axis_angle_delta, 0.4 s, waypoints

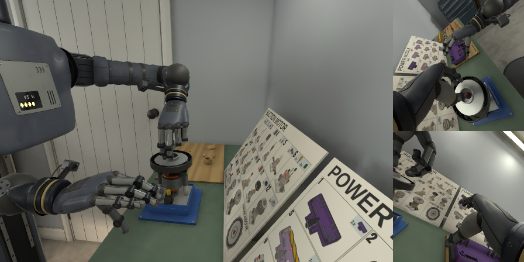R 414 -124 126, 76 11 -64, 65 -3 76, 96, tips 15 -12 123, 21 106 124, 4 106 125, -13 107 122, -28 104 102. L 426 57 173, 0 1 -100, -6 100 1, 24, tips 15 -28 125, 24 -66 125, 6 -66 125, -10 -40 66, -22 -39 59. Base. Camera 561 -421 372, -12 95 -28, 99 12 -1

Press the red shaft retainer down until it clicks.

right position: 0.0 0.0 0.0; thumb: 0.0 0.0 0.0; index: 0.0 0.0 0.0; middle: 0.0 0.0 0.0; ring: 0.0 0.0 0.0; little: 0.0 0.0 0.0
left position: -0.1 0.0 0.2; rotation: -1.00 0.07 0.04 0.8; thumb: 0.0 0.0 0.0; index: 0.0 0.0 0.0; middle: 0.0 -0.1 0.0; ring: 0.0 0.0 0.0; little: 0.0 0.0 0.0
base: 0.0 0.0 0.0
